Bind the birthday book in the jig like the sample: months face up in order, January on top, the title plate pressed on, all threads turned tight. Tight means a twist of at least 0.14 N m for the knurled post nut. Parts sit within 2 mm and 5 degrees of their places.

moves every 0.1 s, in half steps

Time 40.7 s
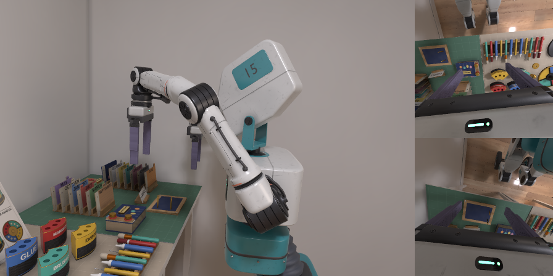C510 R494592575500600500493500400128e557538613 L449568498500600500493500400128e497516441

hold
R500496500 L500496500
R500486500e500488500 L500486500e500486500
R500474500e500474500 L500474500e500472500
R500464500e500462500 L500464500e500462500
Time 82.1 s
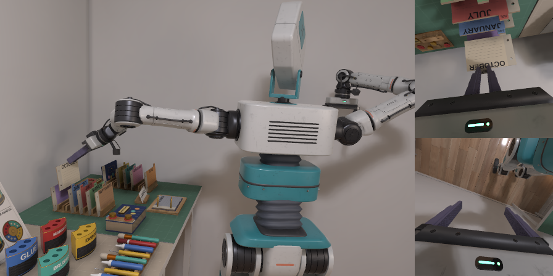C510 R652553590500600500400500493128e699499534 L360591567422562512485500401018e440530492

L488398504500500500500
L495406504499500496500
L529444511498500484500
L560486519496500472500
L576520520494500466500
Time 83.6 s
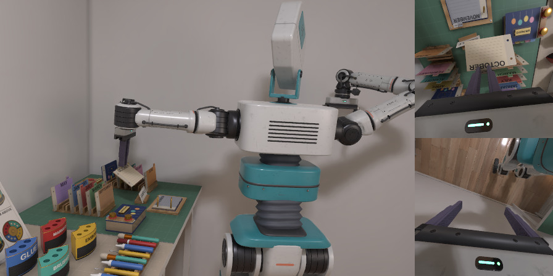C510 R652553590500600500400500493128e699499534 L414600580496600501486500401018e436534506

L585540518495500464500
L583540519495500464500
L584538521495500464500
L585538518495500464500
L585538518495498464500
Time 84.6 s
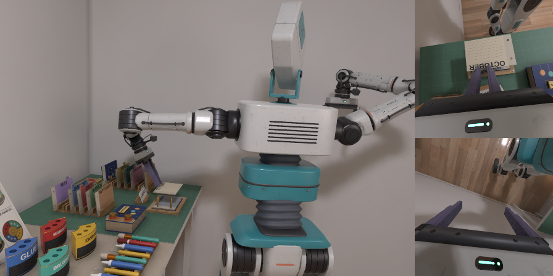C510 R651553590500600500400500493128e699499534 L452623589549587493487500401018e434541524

L500510500
hold
hold
L497502500
L499508498502500499500
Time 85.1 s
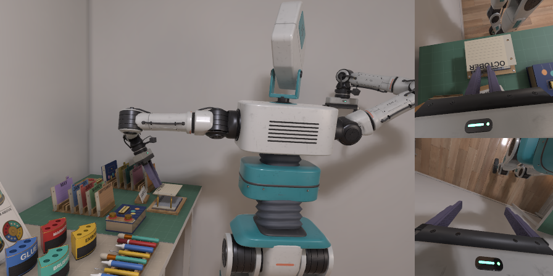C510 R652553590500600500400500493128e699499534 L452624589550587494487500401018e434541524

L499514498
L500516500
L500516500
L500516500
L500510500
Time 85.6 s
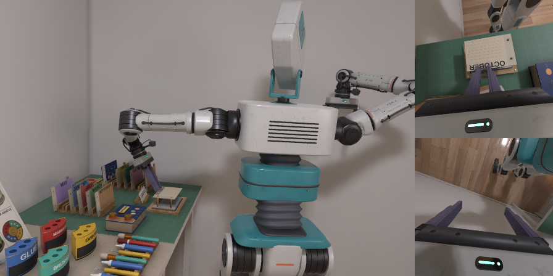C510 R652553590500600500400500493128e699499534 L452628589550586494487501401018e435542525

hold
L500502500
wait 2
L501498502505498504500
L501496502508498504500
hold
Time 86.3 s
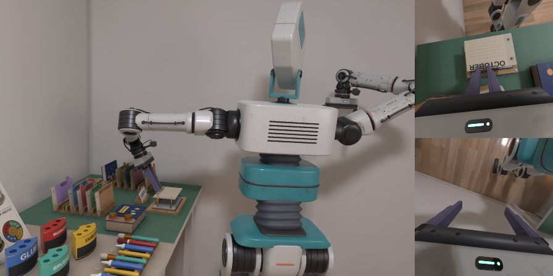C510 R651553590500600500400500493128e699499534 L452628589549587496487502401018e434541523

hold
hold
L500500500
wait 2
L497500500
hold
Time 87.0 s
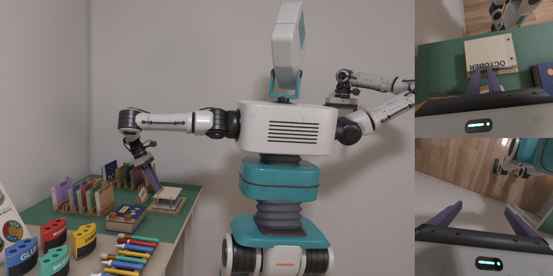C510 R652553590500600500400500493128e699499534 L452628589549587497487504401018e434541523

L499500498
L500500497
L500500497
L503500498
hold
